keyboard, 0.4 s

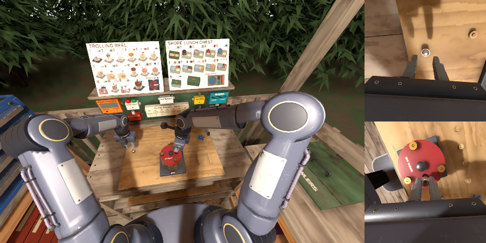R -29 552 360, -21 98 3, 13 0 99, 15. L -323 648 436, 0 100 0, 100 0 -3, 32. Base. Camera 723, 0 70 71, 100 0 0

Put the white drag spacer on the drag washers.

R> f9 x15
